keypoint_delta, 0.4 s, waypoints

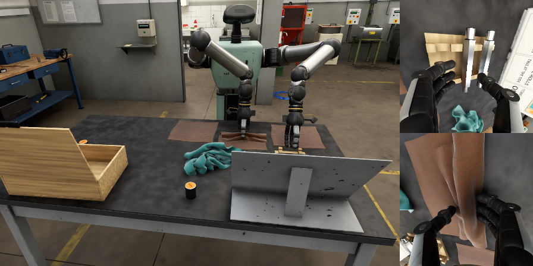R 215 641 1204, -4 96 -27, 19 27 94, 39, tips 0 -30 145, 23 28 146, 0 27 146, -23 28 146. L 405 588 990, -8 89 -44, -14 -45 -88, 42, tips 0 31 145, 23 -29 147, 0 -29 147, -23 -29 146. Base. Camera 666, -1 46 89, 100 3 0

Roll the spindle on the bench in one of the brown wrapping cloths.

R500501500503505513497497486t500508500i500493500m500493500r500493500 L500500500500502503499498496t500500500i500500500m500500500r500500500
